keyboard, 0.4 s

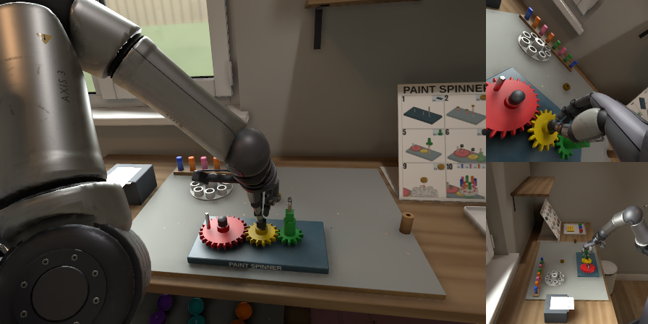R 15 345 485, 0 100 0, 34 0 94, 4, tips 13 32 104, 20 48 105, 5 48 105, -8 34 55. Base. Camera 435, -3 43 90, 100 6 0

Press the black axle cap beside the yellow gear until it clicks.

> f6 thumb 0 -2 1
